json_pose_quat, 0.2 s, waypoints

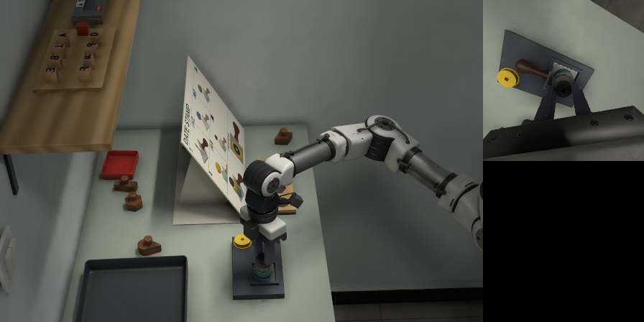R 765 -36 84, 0 2 -100, -63 78 1, 28. Base. Camera 758 1282 1351, 3 -80 -60, -100 -2 -3
{"arm": {"position": [0.765, -0.036, 0.084], "rotation": [0.001, -0.334, 0.943, 0.008], "gripper": 0.028}, "base": [0.000, 0.000, 0.000]}

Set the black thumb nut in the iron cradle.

{"arm": {"position": [0.764, -0.036, 0.084], "rotation": [0.005, -0.552, 0.834, 0.006], "gripper": 0.016}}
